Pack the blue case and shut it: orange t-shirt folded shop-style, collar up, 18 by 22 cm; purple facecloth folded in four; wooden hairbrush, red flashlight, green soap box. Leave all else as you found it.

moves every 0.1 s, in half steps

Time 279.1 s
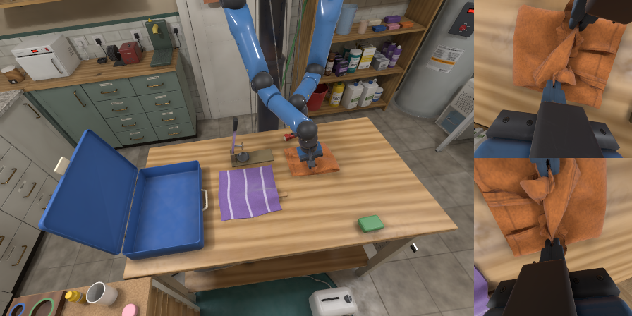C549 R571701406523597503597477507004e521633474 L572701436526592471404524489003e594652524

R497498499499500507500 L499498498498500505500
R497496499499500507540 L498496501500502504540
R500496500498500508540 L498496501500502509540
R503496501497500511540 L500496500498502513540
R507494501499500514531 L505494502498502513528
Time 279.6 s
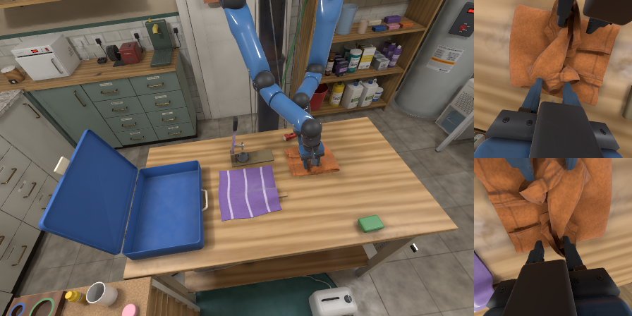C549 R570701405515599502599485507044e523632474 L572700436519593470402516490050e595652526

R511492503499500514532 L510492501498502513526
R514490504498500513500 L512490500499502514500
R514490504498500513500 L513492502498502513500
R509492500 L507494501
R503496501499500503500
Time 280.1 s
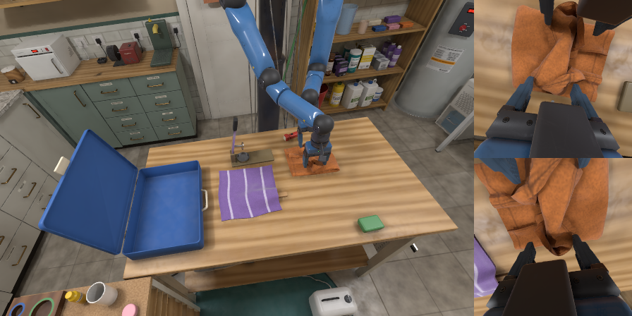C549 R574698406504600500600496507076e528628472 L575699436508594468401505491076e598653529

hold
hold
hold
R500500500 L501498502501500502500
hold
